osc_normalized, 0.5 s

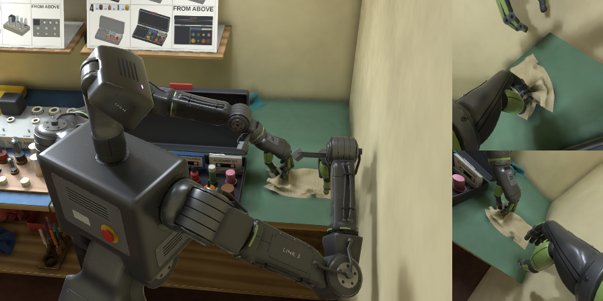R 487 -278 939, 1 0 -100, 84 54 1, 47, tips 14 16 125, 21 78 126, 4 78 126, -13 79 122, -28 81 110. L 535 -107 851, 2 -5 -100, -45 89 -6, 0, tips 16 -44 122, 20 -58 125, 4 -57 125, -13 -53 122, -28 -55 109. Base. Camera -544 -718 1953, 62 46 -63, 57 -82 -4

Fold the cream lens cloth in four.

[0.000, 0.000, 0.000, 0.000, 0.000, 0.000, 0.02, 0.000, 0.000, 0.000, 0.000, 0.000, 0.000, 0.000, 0.000, 0.000, 0.000, 0.000, 0.000, 0.000, 0.000, 0.000, 0.016, -0.036, 0.120, 0.000, 0.000, 0.000, 1.00, 0.005, -0.007, -0.005, 0.000, 0.000, 0.000, -0.001, 0.007, -0.002, 0.000, 0.006, 0.000, 0.006, 0.006, 0.000, 0.000, 0.000, 0.000]
